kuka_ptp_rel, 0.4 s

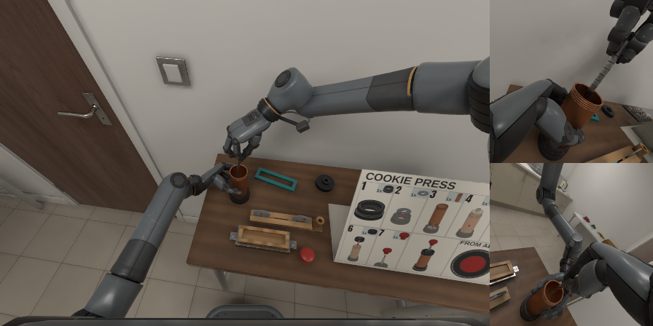R joints 91 47 -112 83 -15 50 76, 511 12 224, -4 16 -99, -36 92 16, 0, tips 17 39 123, 24 47 123, 6 57 124, -14 43 56. L joints 1 12 -15 96 72 -49 7, 516 13 81, -16 -89 -42, -98 18 -1, 45, tips 17 -11 123, 26 -71 124, 6 -74 125, -14 -43 56. Torso joints 801. Base. Head 0 53. Camera 125 0 698, 61 0 -79, 0 -100 0

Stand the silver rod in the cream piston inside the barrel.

R: PTP_REL {A1 -0.30, A2 -0.29, A3 0.01, A4 -1.06, A5 0.16, A6 0.63, A7 -0.43}
L: GRIP(30.0)
